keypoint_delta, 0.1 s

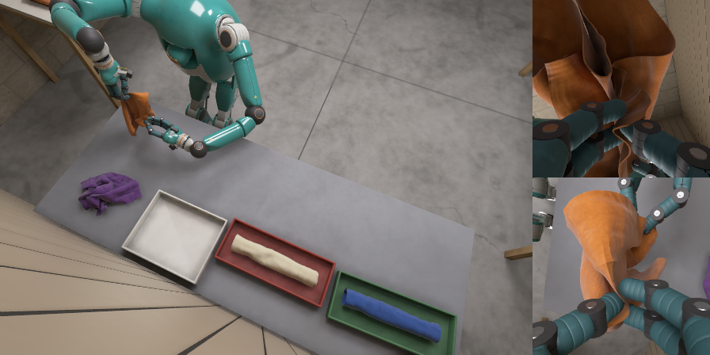R -514 831 718, -1 100 0, -11 0 -99, 0, tips 0 -7 143, 12 7 145, -12 6 145. L -461 952 679, -88 -19 43, -35 -34 -87, 0, tips 0 6 146, 12 -4 148, -12 -3 148. Base. Camera 1116, 2 91 42, 100 -2 0

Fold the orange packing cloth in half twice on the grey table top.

R500500500t500510495i500491496m500492497 L500500500500500500500500500t500484492i500513494m500513494 B500500500
